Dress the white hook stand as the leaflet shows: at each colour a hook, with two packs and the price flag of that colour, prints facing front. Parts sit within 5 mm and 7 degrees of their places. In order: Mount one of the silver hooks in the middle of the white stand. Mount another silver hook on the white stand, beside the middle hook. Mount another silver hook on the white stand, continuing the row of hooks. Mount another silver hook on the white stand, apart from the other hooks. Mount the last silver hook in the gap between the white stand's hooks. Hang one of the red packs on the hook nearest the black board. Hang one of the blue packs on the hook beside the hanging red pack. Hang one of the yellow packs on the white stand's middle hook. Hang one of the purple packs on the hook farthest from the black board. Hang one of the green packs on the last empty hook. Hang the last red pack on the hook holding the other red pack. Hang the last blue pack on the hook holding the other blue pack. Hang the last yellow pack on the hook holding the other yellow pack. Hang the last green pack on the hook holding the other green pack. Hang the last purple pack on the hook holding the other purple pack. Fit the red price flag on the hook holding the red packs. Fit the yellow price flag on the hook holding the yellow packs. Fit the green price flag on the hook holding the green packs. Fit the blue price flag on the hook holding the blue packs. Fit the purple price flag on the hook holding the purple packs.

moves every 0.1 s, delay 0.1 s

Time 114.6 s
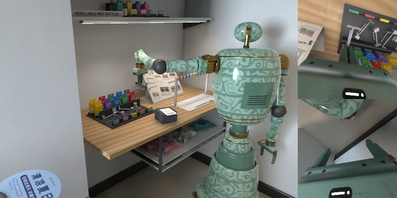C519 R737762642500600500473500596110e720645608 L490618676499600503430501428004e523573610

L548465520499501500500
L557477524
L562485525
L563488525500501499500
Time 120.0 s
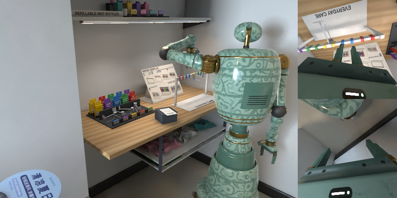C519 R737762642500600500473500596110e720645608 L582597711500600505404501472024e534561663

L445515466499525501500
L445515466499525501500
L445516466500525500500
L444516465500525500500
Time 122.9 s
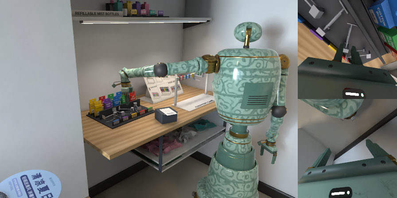C519 R737762642500600500473500596110e720645608 L467648642507600499512500599024e524578606

L500517501501501499500
L500523501
L500521500
L500515499
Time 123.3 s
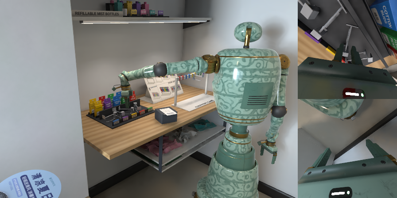C519 R737762642500600500473500596110e720645608 L467655643508600500513499599024e523578609

L500508499
L499503500
hold
hold
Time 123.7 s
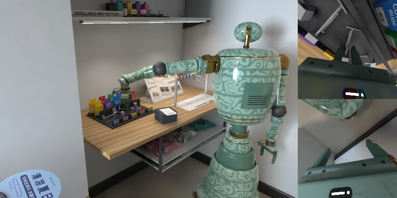C519 R737762642500600500473500596110e720645608 L467660642508600500513499599024e523578612

hold
L501500500500500501476
hold
L500500499500500500500
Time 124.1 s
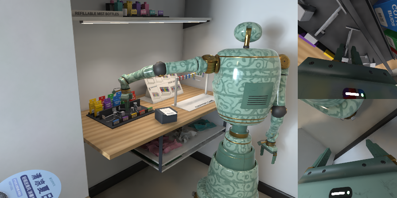C519 R737762642500600500473500596110e720645608 L467660643507600500513499599016e523578611

hold
hold
hold
L500493500
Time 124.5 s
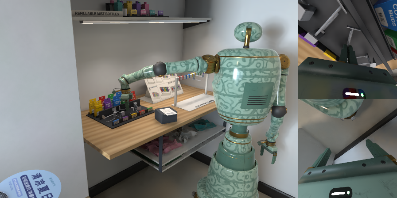C519 R737762642500600500473500596110e720645608 L467660642507600500513499599004e523578611

L500485501500499500500
L501471501500494500500
L501458501500488500500
L500446500500484500500
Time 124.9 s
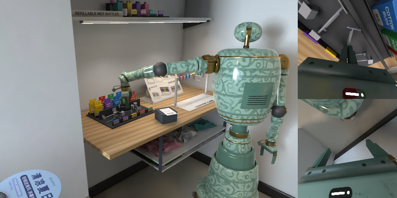C519 R737762642500600500473500596110e720645608 L467653643507600501510499600004e524578607

L501438500500481500500
L504435502499480500500
L509436506499480500500
L520444513499481500500
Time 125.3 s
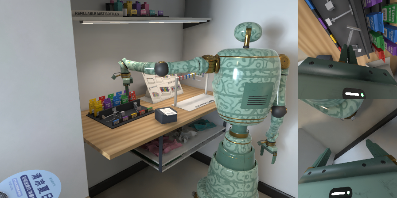C519 R737762642500600500473500596110e720645608 L468628643506600503483498599004e525575601

L531453520499481500500
L542465527499480500500e502492493
L551477532500480499500
L555486534500480499500
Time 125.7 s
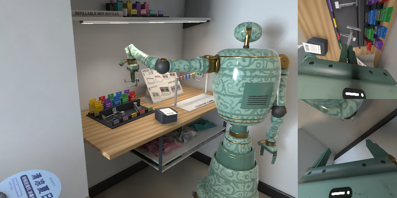C519 R737762642500600500473500596110e720645608 L480608651503600503455498590004e526570597

L557490534499480499500
L557492535500480499500e498491507
L557493536500480498500e496494513
L557492535500480498500e494496520
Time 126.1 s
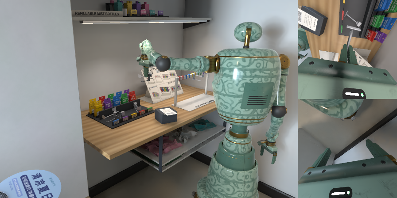C519 R737762642500600500473500596110e720645608 L503603665501600504431498573004e526566597

L557492535500480499500e493497527
L558492535500480499500e492501535
L558493535499480499500
L557492535499480499500
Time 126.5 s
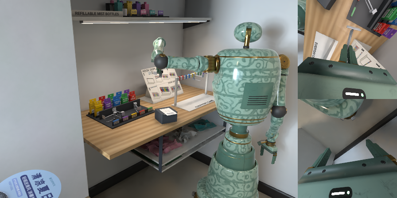C519 R737762642500600500473500596110e720645608 L527600679501600504413499549004e523565608

L557493535499481499500
L557493535500481500500e502512563
L557492535500480500500e508499561
L557490534500480500500e513486558
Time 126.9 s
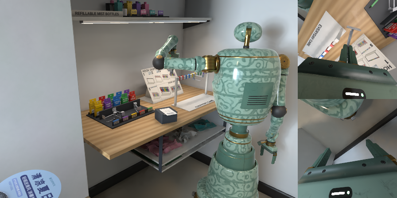C519 R737762642500600500473500596110e720645608 L551597694500600503403499522004e522571633

L556491534500480499500e517478553
L555492534500479499500e523475552
L555492534500479499500e528479551
L556492534501480500500e533482550
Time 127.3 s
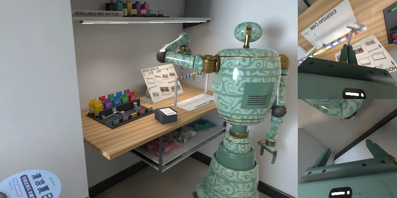C519 R737762642500600500473500596110e720645608 L575593709499600502400499493004e530563657

L557492534501480499500e538482547
L556493534501480499500e541483543
L555496534500480499500e545487540
L551506532501481499500e544496535
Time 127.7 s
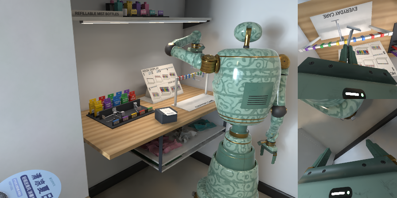C519 R737762642500600500473500596110e720645608 L599590723498600501407499464004e547554677

L546517528501482499500e539503528
L533530521501483499500e526515520
L520536513501485499500
L508532506501489499500
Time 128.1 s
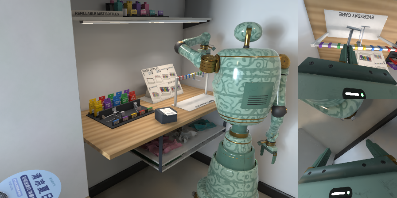C519 R738762643500600500473500596110e720645608 L618596734498600500420499441004e564555690

L503521502501493499500
L500511500
L500505500
L499502500500499500500
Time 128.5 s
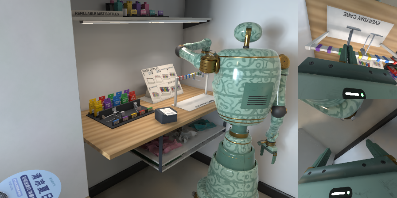C519 R737762642500600500473500596110e720645608 L621606736499600501427500432004e565560691

hold
hold
hold
hold
L499501500500500499500
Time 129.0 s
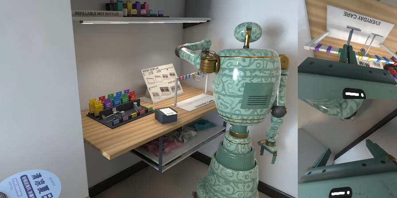C519 R737762642500600500473500596110e720645608 L621606736499600501427500431004e565561691

L498502501499500498500
L497505502499499497500
L497508502
L498513501
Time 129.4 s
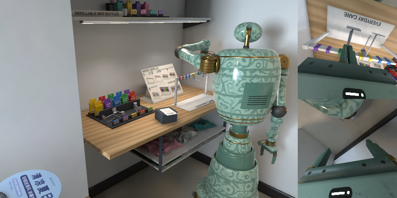C519 R737762642500600500473500596110e720645608 L620608737502600500428501431004e564562691

L499516500
L500515500
L500512500500500499500
L500507500
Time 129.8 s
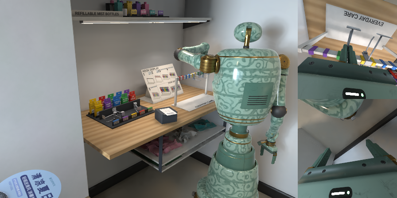C519 R737762642500600500473500596110e720645608 L619615737502600500428502431004e563566691

hold
L500501499
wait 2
L500501499499500500520
hold
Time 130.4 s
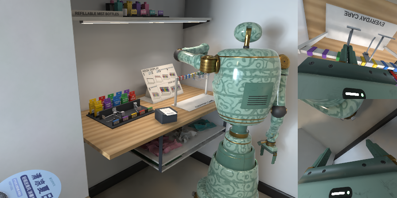C519 R737762642500600500473500596110e720645608 L619616737502600501428502431004e562568691

hold
L500500500
L500496500
L500490500
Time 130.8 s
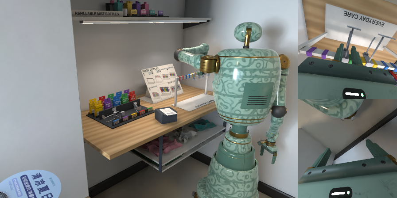C519 R737762642500600500473500596110e720645608 L619616737502600500428502431024e563568691

L499480499
L496470497501501500500
L485468491501502500500e488485491
L471474483500503500500
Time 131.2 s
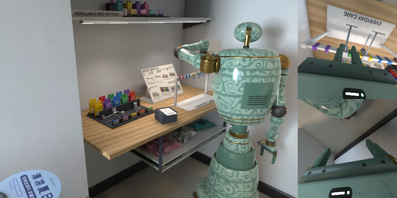C519 R737762642500600500473500596110e720645608 L619608737502600500428502431024e562562690

L457485475500503501500
L448496469500504501500
L443503466500504501500
L442506465499504501500
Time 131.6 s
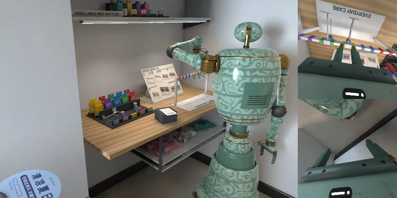C519 R737762642500600500473500596110e720645608 L599601726502600502424503435024e548560679

L442507465499504501500
L443508465500504501500
L443508465500504501500
L442507465499504501500
